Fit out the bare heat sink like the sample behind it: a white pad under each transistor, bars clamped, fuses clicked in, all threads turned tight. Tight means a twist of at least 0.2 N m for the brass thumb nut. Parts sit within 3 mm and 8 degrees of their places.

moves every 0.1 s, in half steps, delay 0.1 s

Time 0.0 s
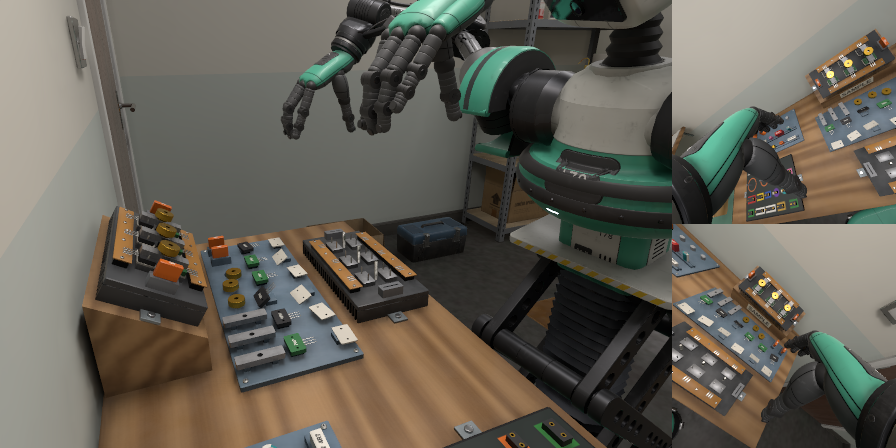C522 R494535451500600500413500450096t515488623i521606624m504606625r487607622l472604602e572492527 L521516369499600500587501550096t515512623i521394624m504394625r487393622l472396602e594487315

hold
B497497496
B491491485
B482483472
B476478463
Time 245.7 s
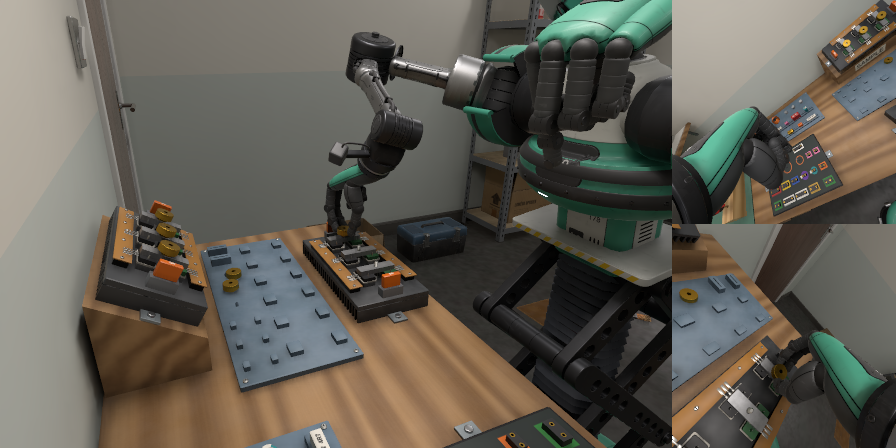C522 R504579438498600502443498582017t514531624i524565625m506562624r490543556l478542551e519507498 L545520337499600500593501537000t521456581i517452625m506457574r490460566l478462560e634510307

R498498499500502500500
hold
hold
R497498500499476502500t503509497i499493498m500498499
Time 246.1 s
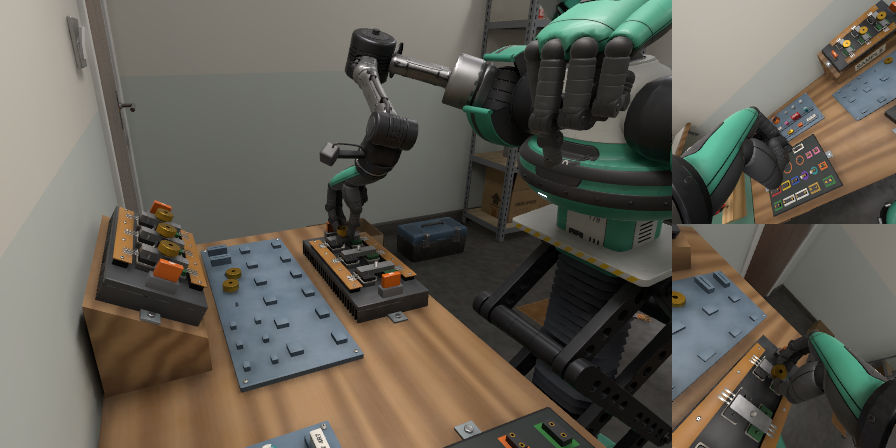C522 R504579438499600502447497585018t514531624i524565625m506562624r490543556l478542551e519506496 L545520338499600500593501537000t521456581i517452625m506457574r490460566l478462560e634510307

R497498500499446502500t501502500i500498500m500499500e513486532
R497498500499414502500t500499500i500501500m500501500
R497498500500390500500t500499500i500502500m500502500
R497500500500378500500t500499500i500502500m500503500e548510614
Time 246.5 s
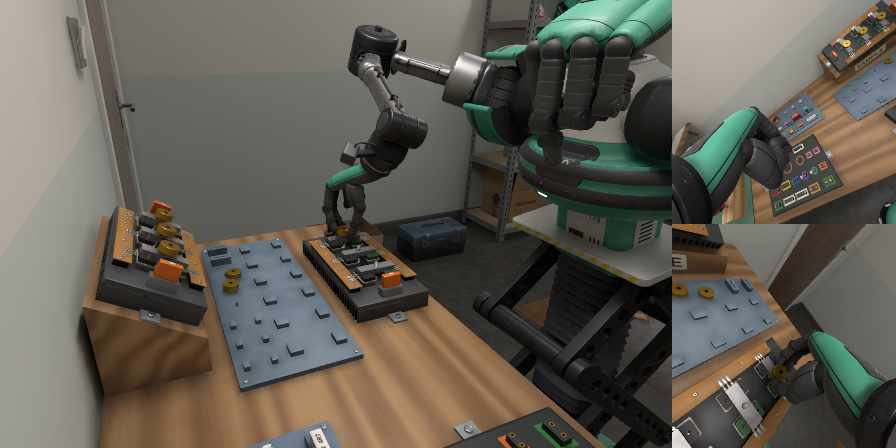C522 R503579439498600502422497562020t514529624i524565625m505562624r490543556l478542551e521504503 L545520337499600500593501537000t521456581i517452625m506457574r490460566l478462560e634510307

R500500500500378500500t500498500i500503500m500502500e560538624
R502498501499382502500t500498500m500503500
R500498503499386502500
R500498500497394500500t500498500i500501500m500503500r500498503l500499503
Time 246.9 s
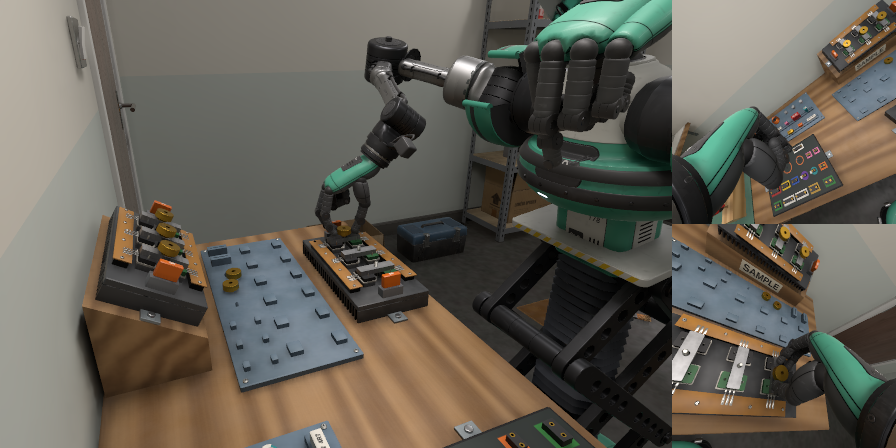C522 R503579439498600502402498481025t515527624i524568625m505566624r490543556l478542551e532511527 L545520337499600500593501537000t521456581i517452625m506457574r490460566l478462560e634510307

R500498500497404500500t500498500m501502501r500497504
R500498500497410500500i500501500m501502501r500498506l501498506
R497498500498414499500
R497498500498416499500m500501500l500500503
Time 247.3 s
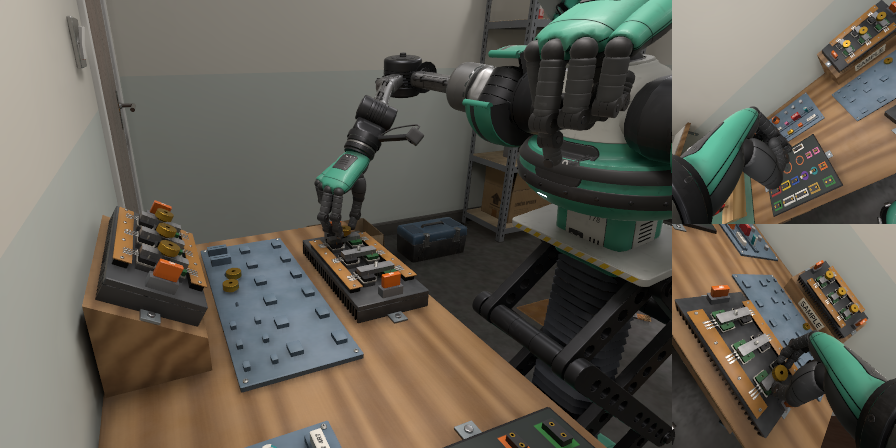C522 R503579439498600502439500421030t515525624i524569625m506569625r490540560l478540554e543519539 L545520337499600500593501537000t521456581i517452625m506457574r490460566l478462560e634510307

R497498500498414499500r500500502l500500502
R497500500499410502500r500500502l500500502e471506475 Le500498500
R500500500500406500500r500500502
R501500498500398500500r500500502
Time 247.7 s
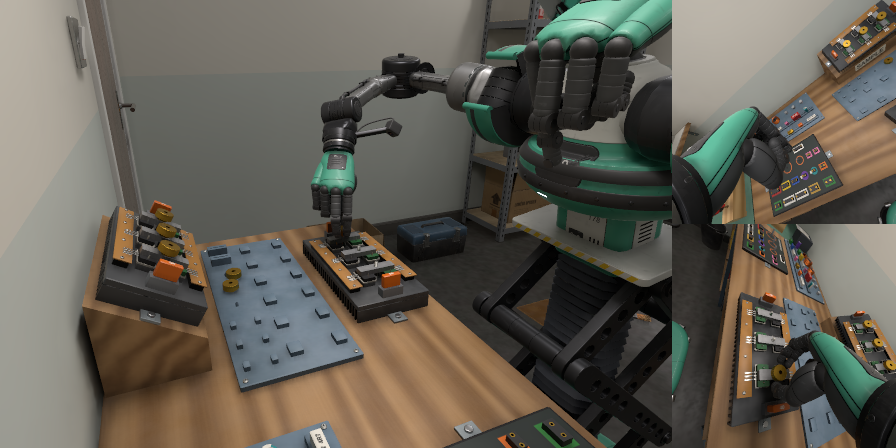C522 R502579439498600501496501400031t515524624i524570625m506570625r490540564l478539558e541519537 L545520338499600500593501537000t521456581i517452625m506457574r490460566l478462560e634510307

R500498497498388499500l501500501
R500500497498380499500
R501500498500376500500e434494402
R501500498502376501500
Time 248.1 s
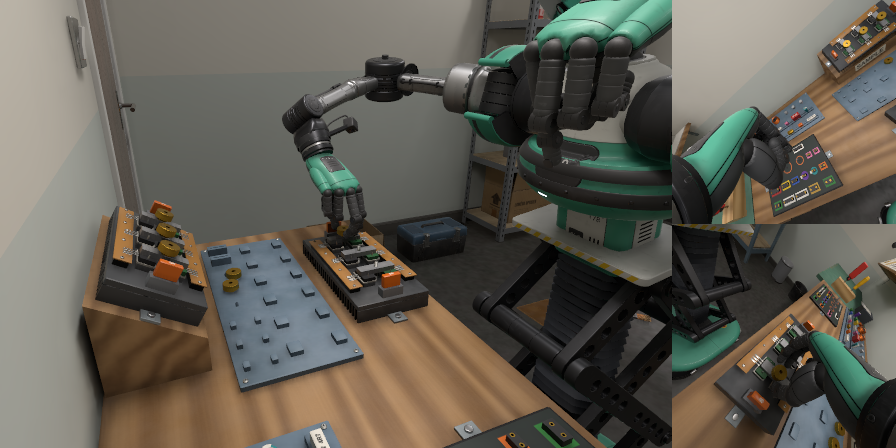C522 R503579439500600500568500427031t515524624i524570625m506570625r490540566l479539559e529519524 L545520338499600500593501537000t521456581i517452625m506457574r490460566l478462560e634510307

R501500498502376501500e451488396
R501500498503376500500t500504500i500495500m500496500e463484401
R500498500502376501500
R500500503503390503500t500504500i500495500m500496500e485486435
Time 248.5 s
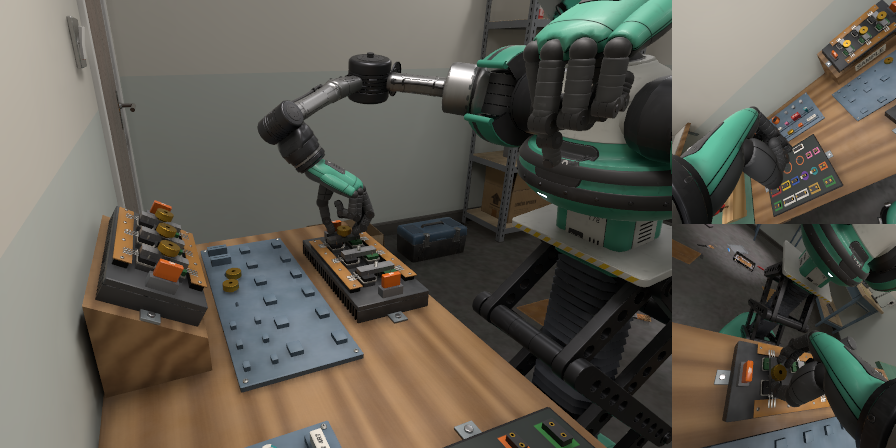C522 R503579438501600500600499507029t515525624i524569625m506569625r490540566l479539560e519517503 L545520337499600500593501537000t521456581i517452625m506457574r490460566l478462560e634510307

R500500503503412503500t500504500i500497500m500496500
Rt501503499m500499499
R500500500502512501500t501508498i499496499m500497499r500500497l500500498
R499500502502562501500t501512496i499494498m500496498e503506524
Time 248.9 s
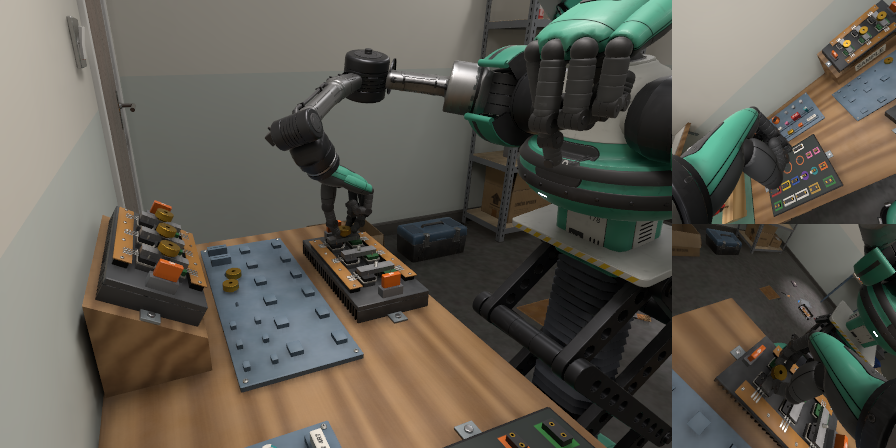C522 R503579438500600501578499563021t515529624i524565626m506564625r490540566l479539560e517515494 L545520337499600500593501537000t521456581i517452625m506457574r490460566l478462560e634510307

R499498502500598500500r500500497l501500497
R499498502500616500500t501513497i499492498m500495499r500500497e519508571
R500498503500622500500t502514497i498491498m500493498l501500498
R500498503499624502500t502514496i498491497r500500497l500500498e541500597
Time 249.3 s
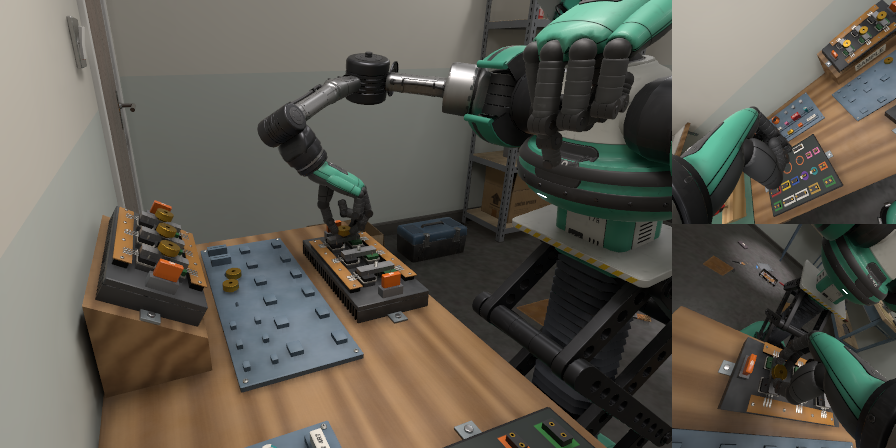C522 R503579438500600501600500507018t514531623i524564625m506564624r490540562l479539557e519517503 L545520337499600500593501537000t521456581i517452625m506457574r490460566l478462560e634510307

R502500501497624500500t503515496i498490497l500500498
R500498503497624500500t503514496i499492498r500501497l500500498
R500498503499624502500e568506594
R502500501499616502500t503513496m499494498r500501498l500501498
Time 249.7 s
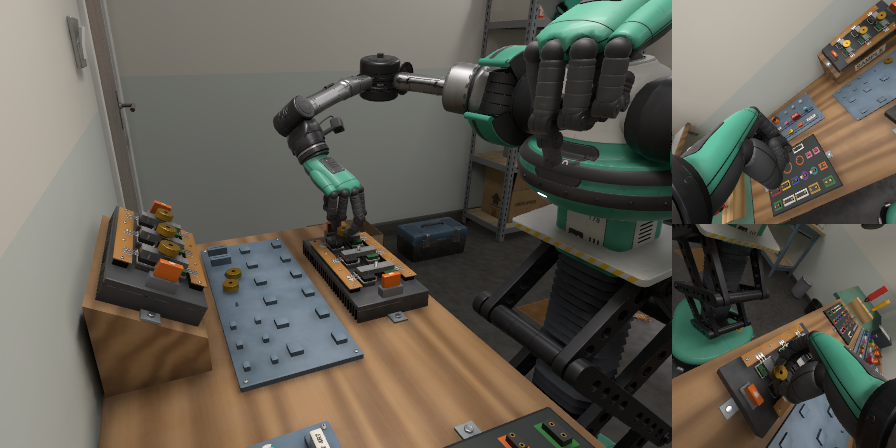C522 R503579439500600501568501427018t514530624i524564625m506563625r490540559l479540554e528518523 L545520337499600500593501537000t521456581i517452625m506457574r490460566l478462560e634510307

R502500501499606502500t502511497m499495498r500501498l500501498
R502498501497598500500t502509497i499493498m500496498
R500498500499592502500t502509498i499494498r500501499l500501499
R500500500500590500500l500501499
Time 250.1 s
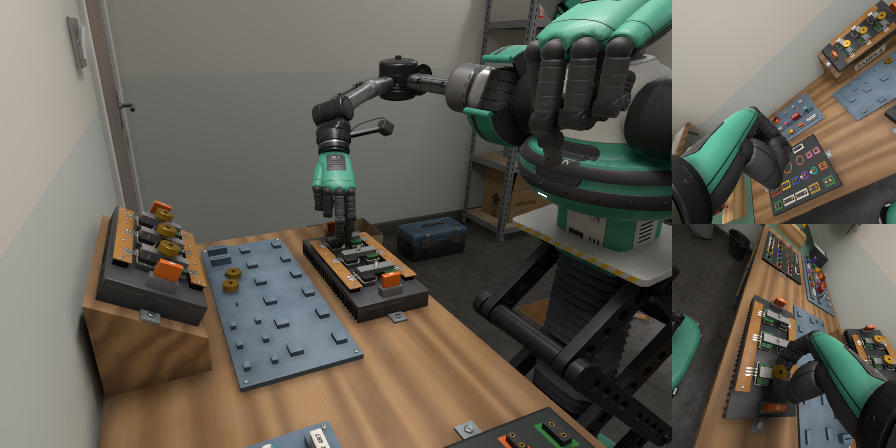C522 R503579439499600501496501400018t515530624i524564626m506563625r490541557l478541552e541520537 L545520337499600500593501537000t521456581i517452625m506457574r490460566l478462560e634510307

R500500500500588500500m500496499r499501499
R500498500500590500500t502512497i498494498r499501499
R500498500500592500500i498493498m499495498
R500500500499598502500t502511497e457480461
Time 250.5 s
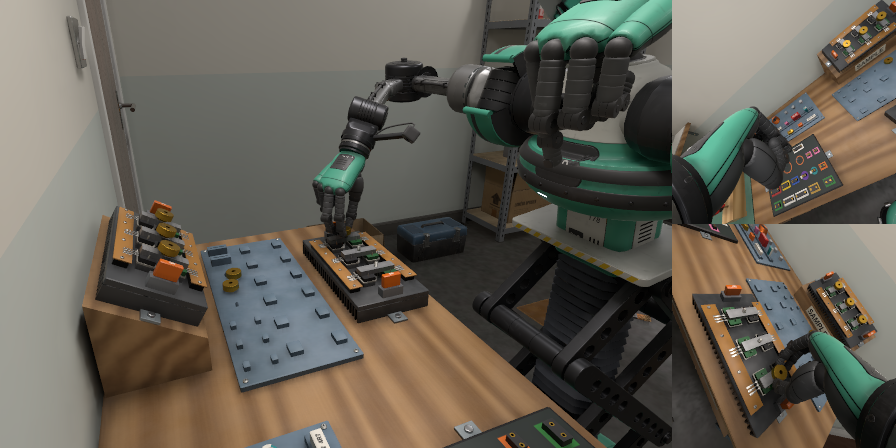C522 R503579439498600501437500422018t515530624i524564625m506563625r490542556l478542551e544521539 L545520337499600500593501537000t521456581i517452625m506457574r490460566l478462560e634510307

R498500499500606500500i499493498m500495498
R498498499500614500500e419462403
R498500499502622501500
R498498499502624501500
